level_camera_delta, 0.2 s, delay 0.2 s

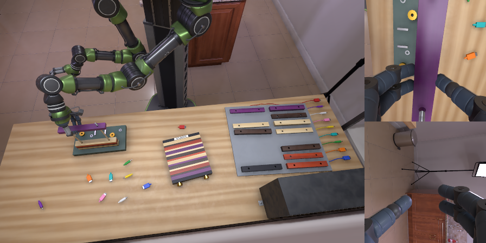R -769 956 804, -90 26 -36, -24 -97 -10, 34, tips 0 -26 146, 12 25 146, -12 25 146. L -482 817 406, 2 100 1, 11 1 -99, 22, tips 0 20 145, 12 -19 146, -12 -19 146. Base. Camera 1923, 0 88 47, 100 0 0

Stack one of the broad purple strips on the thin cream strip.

R500500500500500500499t500500499i500499500m500499500 L501590500500500500485t500482493i500516494m500516494
